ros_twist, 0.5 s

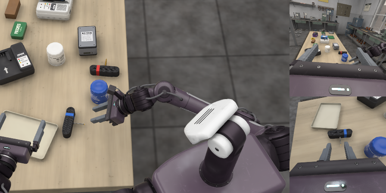R 560 131 107, 39 68 -62, 87 -50 0, 36. L 472 378 363, 80 -59 -7, -59 -80 4, 110. Camera -302 397 1572, 49 -26 -83, -42 -91 4

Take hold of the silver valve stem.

right_twist: {linear: {x: 0.033, y: 0.037, z: -0.071}, angular: {x: -0.09, y: 0.07, z: -0.06}}
right_gripper: {position: 0.036}
left_twist: {linear: {x: 0.000, y: 0.001, z: 0.000}, angular: {x: 0.00, y: 0.00, z: 0.00}}
left_gripper: {position: 0.110}
